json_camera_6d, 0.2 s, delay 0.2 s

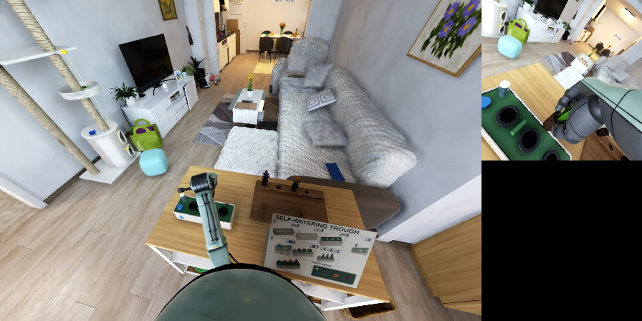R -171 164 860, 1 71 70, -4 -70 71, 26, tips 20 33 149, 31 78 150, 8 78 149, -14 51 67. Base. Camera 930, 0 -71 -70
{"arm": {"position": [-0.171, 0.164, 0.860], "rotation": [-0.999, 0.030, -0.021, -0.035, -0.700, 0.713], "gripper": 0.026, "thumb": [0.020, 0.033, 0.149], "index": [0.031, 0.078, 0.150], "middle": [0.008, 0.078, 0.149], "ring": [-0.014, 0.051, 0.067]}, "base": [0.000, 0.000, 0.000]}

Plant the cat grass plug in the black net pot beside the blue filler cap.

{"arm": {"position": [-0.261, 0.189, 0.862], "rotation": [-0.999, 0.028, -0.026, -0.039, -0.699, 0.714], "gripper": 0.012, "thumb": [0.020, 0.041, 0.147], "index": [0.030, 0.073, 0.149], "middle": [0.007, 0.074, 0.148], "ring": [-0.014, 0.051, 0.068]}, "base": [0.000, 0.000, 0.001]}
